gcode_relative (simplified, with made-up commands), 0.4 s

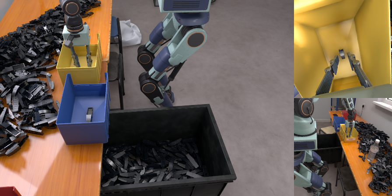R 449 315 732, 0 0 -100, 100 2 0, 36. Camera 241 1172 1431, -6 -68 -73, -100 7 2

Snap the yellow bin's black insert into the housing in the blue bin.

G91 G1 X0.0 Y0.0 Z0.0 A0.0 B0.0 C0.0 S0.0
